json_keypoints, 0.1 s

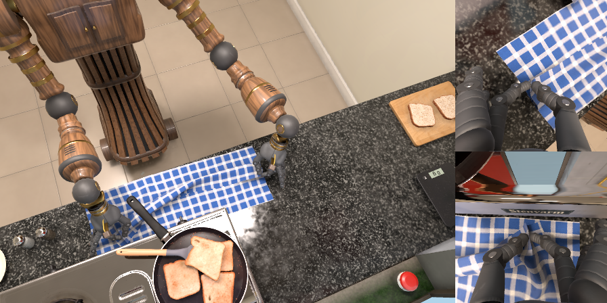R 709 -139 37, 49 10 -86, 12 -99 -5, 1, tips 0 -13 145, 23 100 131, 0 6 147, -23 96 135. L 677 403 49, 26 -34 -90, -67 -74 8, 0, tips 0 9 146, 23 -85 143, 0 -8 148, -23 -82 144. Camera 976 55 1257, -32 20 -93, 37 93 7
{"right": {"points": [650.1, -151.8, 141.0, 708.1, -128.9, 38.0, 710.6, -149.7, 36.9], "thumb": [0.0, -13.1, 145.1], "index": [23.0, 100.4, 130.8], "middle": [0.0, 5.5, 146.8], "ring": [-23.0, 96.3, 134.5]}, "left": {"points": [645.4, 444.2, 157.2, 670.3, 396.0, 49.7, 683.7, 410.8, 48.0], "thumb": [0.0, 9.3, 146.0], "index": [23.0, -84.7, 142.6], "middle": [0.0, -7.6, 147.9], "ring": [-23.0, -82.2, 143.8]}}

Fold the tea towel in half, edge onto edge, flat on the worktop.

{"right": {"points": [649.6, -151.3, 141.3, 707.8, -128.8, 38.2, 710.2, -148.7, 37.2], "thumb": [0.0, -12.1, 144.8], "index": [23.0, 99.9, 131.3], "middle": [0.0, 4.1, 146.0], "ring": [-23.0, 100.7, 130.1]}, "left": {"points": [644.8, 443.9, 160.5, 671.1, 396.1, 53.1, 684.3, 411.1, 51.6], "thumb": [0.0, -2.7, 140.9], "index": [23.0, -84.6, 142.6], "middle": [0.0, 8.5, 140.9], "ring": [-23.0, -82.0, 143.8]}}
